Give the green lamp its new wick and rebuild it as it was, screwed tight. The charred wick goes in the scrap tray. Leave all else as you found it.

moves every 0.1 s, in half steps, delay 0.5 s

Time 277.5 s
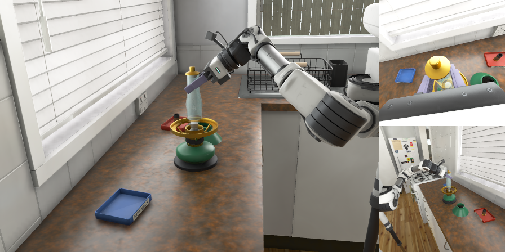C521 R494571503420558515518500598037e568564412

R498520499
R498528499
R500528500
R502526501
R500524500
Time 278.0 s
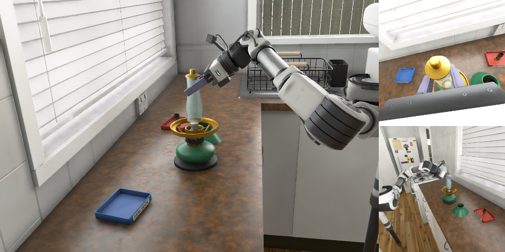C521 R494572503420558514518500598037e568565412

R500520500
R500518500
hold
hold
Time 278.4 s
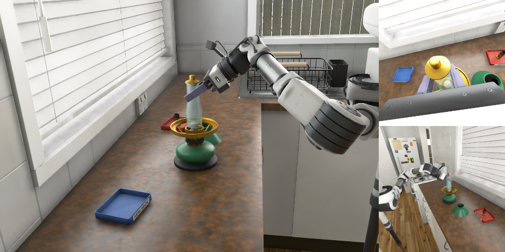C521 R494578503420558515518500598037e568568411

hold
R500502500500500500513
hold
hold
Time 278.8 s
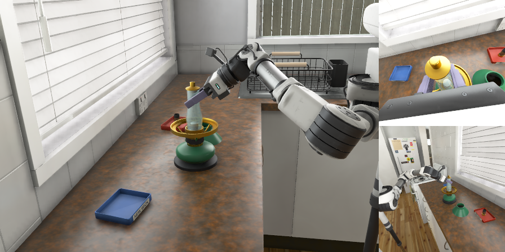C521 R494582503420558515518500598037e568570410

hold
hold
hold
hold
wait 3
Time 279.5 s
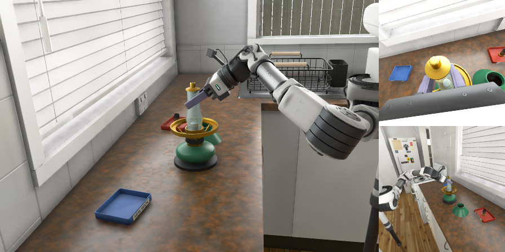C521 R494582503420558515518500598037e568570410

R515488497
R532476494
R557462491
R568456495500500500527e523478490
R560470520500506500500e504484502
R539494552500514500500
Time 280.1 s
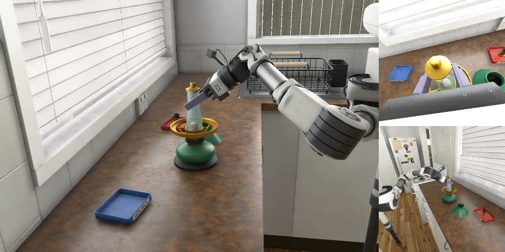C521 R494583503420558515518500598050e568570410

R522516584500520500500
R515528605500524500500
R513536613500526500500
R510542611500526500500e437508560
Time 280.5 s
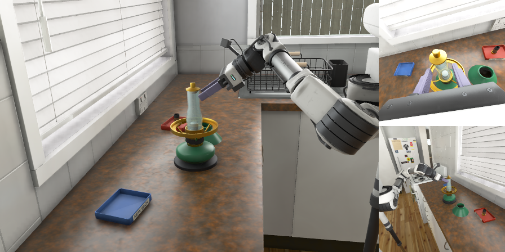C521 R506574502420558515518500598050e572566408

R504554601500524500500e440520559
R494568589500520500500e445530553
R485582571500514500500
R478588552501510498500
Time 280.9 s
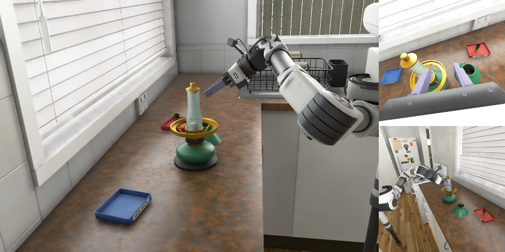C521 R511578520423558527533500595063e565564414

R480574530
R484552514
R493526505
hold
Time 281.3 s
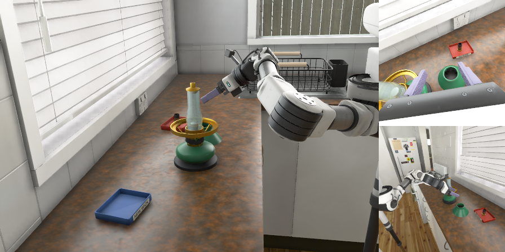C521 R510590540428558538547500588077e552567427

hold
hold
R498500499
hold
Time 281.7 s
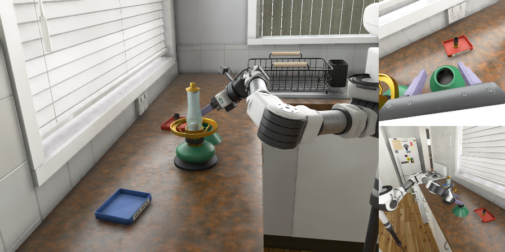C521 R507604546430558541550500587077e547574432

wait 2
R497514501
R495528502
R489546503
R487554504e493538505
R490548506
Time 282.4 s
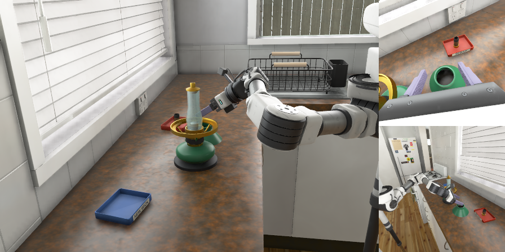C521 R507605546430558541550500587077e547575432

R495532504
R499514502
hold
R500502500
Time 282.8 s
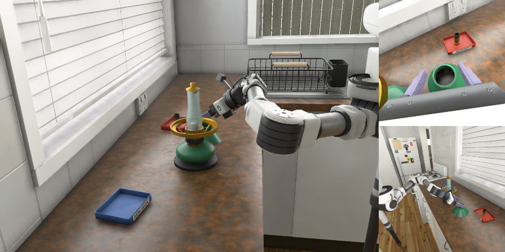C521 R505612547430558541550500587077e546577432

R500502500500500500497
R500500500
hold
R500500500500500500497
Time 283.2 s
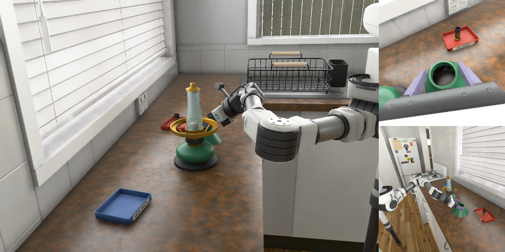C521 R504617547429558541550500587077e545583433

R500500500
R500500500500500500497
hold
R500500500500500500497
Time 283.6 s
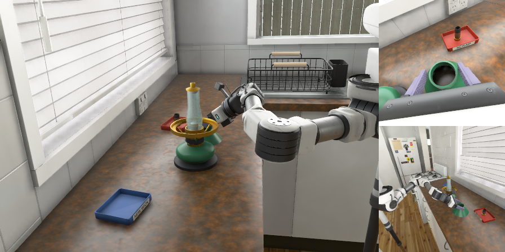C521 R504618547429558541550500587074e545583433

hold
R500500500500500500497
hold
hold
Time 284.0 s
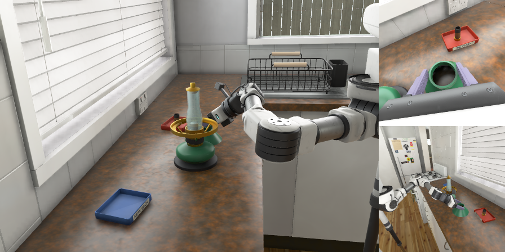C521 R504618547429558541550500587068e545583433

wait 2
R500482500
R500460500
R500428500
R502404501
R502388501e509440505
R500386500e510444507
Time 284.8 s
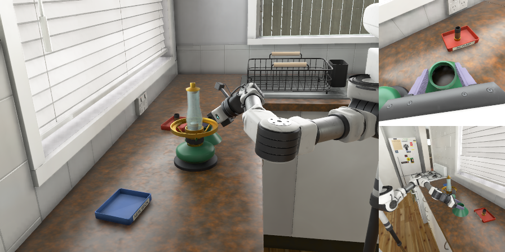C521 R504618547429558541550500587064e545583433

R500388500e510448507
R502388501e511448510
R503388499e511448513
R501388498e511450513
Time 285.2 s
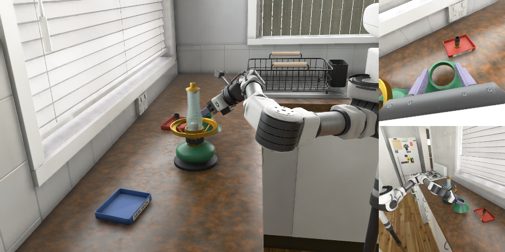C521 R504604547429558541550500587064e546574433

R499388493e513452514
R497390485501496503500e503472515
R493404458499490502500e502492505
R486422432500484500500e512492486
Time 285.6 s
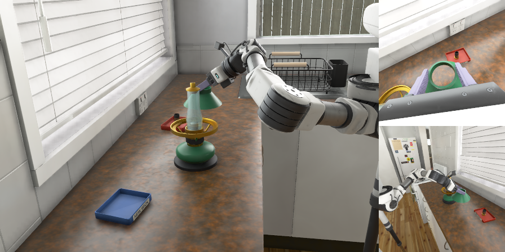C521 R504580547429558541550500587064e548563434

R481450407500480500500e529492461
R479474392500476500500e538500445
R479492385500474500500e540510440
R478498387500474500500e539514442
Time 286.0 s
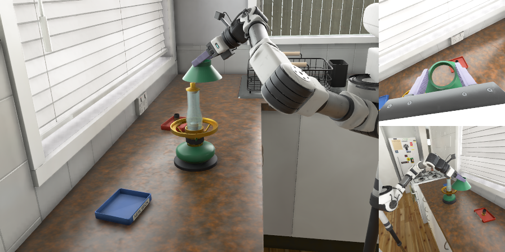C521 R504557546429558540549500587064e550554437

R479506397500476500500
R483512412500480500500
R488524442500486500500
R494530472
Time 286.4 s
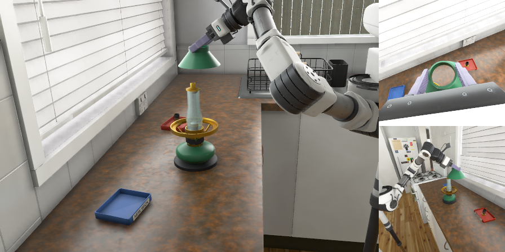C521 R501545528424558530536500593064e555553431

R497522492
hold
hold
hold
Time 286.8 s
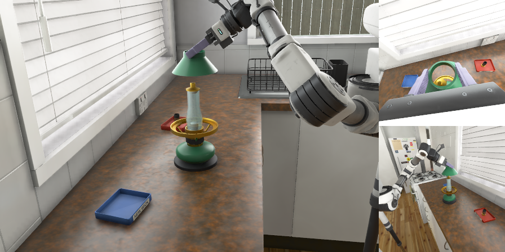C521 R497546506420558517520500598064e563556420

hold
hold
R499510502
R497524501
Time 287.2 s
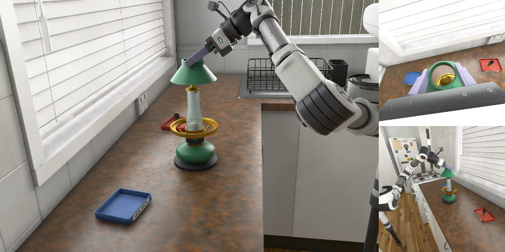C521 R496550503420558515518500598064e564559417

R496546500
R498564499e498538486
R500576500500498500500e496544487
R500580500
R498582499
R498580499
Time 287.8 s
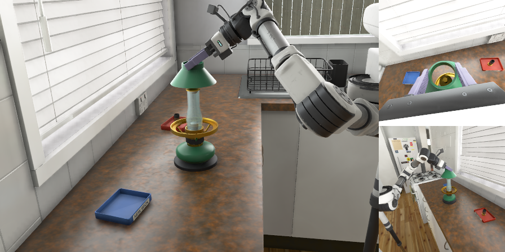C521 R495554503420558515518500598064e564560417

R500572500
R500562500
R500544500
R500530500
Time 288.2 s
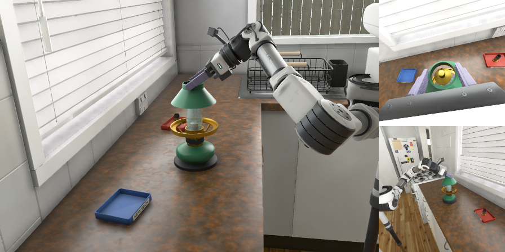C521 R495570503420558514517500599064e564568414

R500520500
R500518500e498516499
hold
R502504501
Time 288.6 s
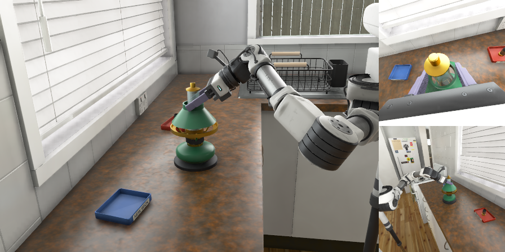C521 R495584503420558514517500599064e565576411

hold
hold
R500502500500500500513
hold
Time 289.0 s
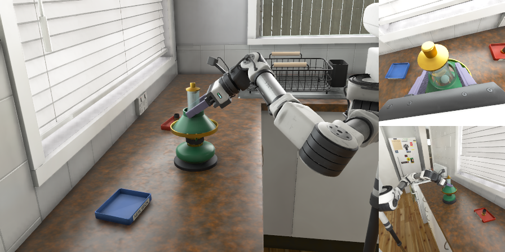C521 R495589503420558514517500599064e565579410

hold
hold
hold
hold
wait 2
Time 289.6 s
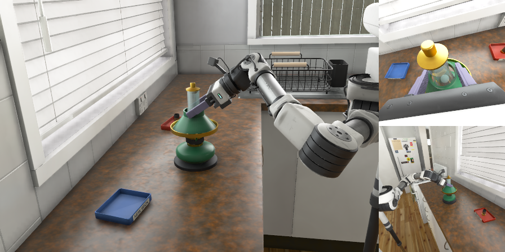C521 R495589503420558514517500599064e565580410

R508494497498500499534
R521486495499500497500
R540474492498500495500
R557464489498500490500
R565458489497500489500
R564458490498500490500
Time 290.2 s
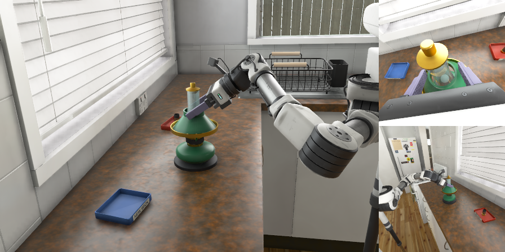C521 R495589503420558514517500599077e565580410

R548468491499500493500
R531480493498500495500
R514492498e499496502
R504498500
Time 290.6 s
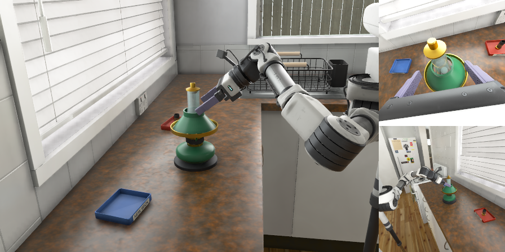C521 R505583501423562514517500599110e568575409

R500500500501500498500
hold
hold
hold
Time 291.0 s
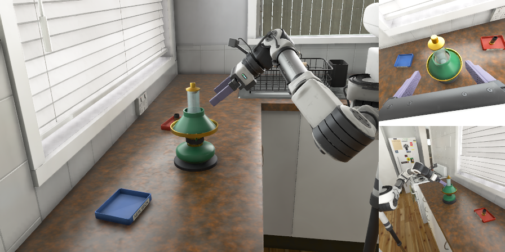C521 R514577499426565513517500599110e571570408

hold
hold
hold
hold
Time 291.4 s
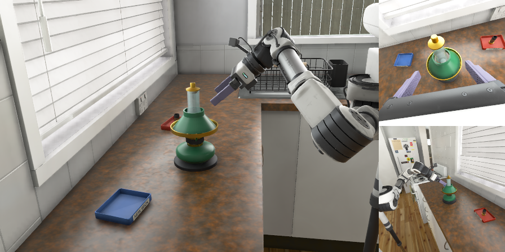C521 R514577499426566513517500599110e570570408

hold
hold
hold
hold
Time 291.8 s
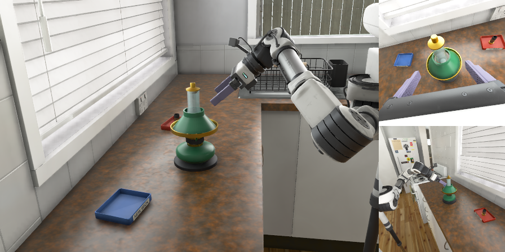C521 R514577499426566513517500599110e570570408

hold
hold
hold
hold
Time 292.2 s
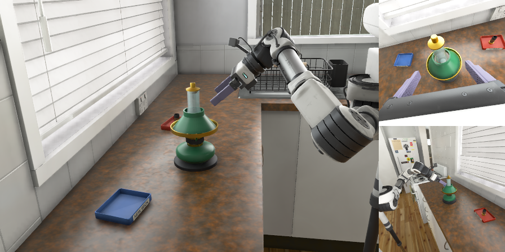C521 R514577499426566513517500599110e570570408

done
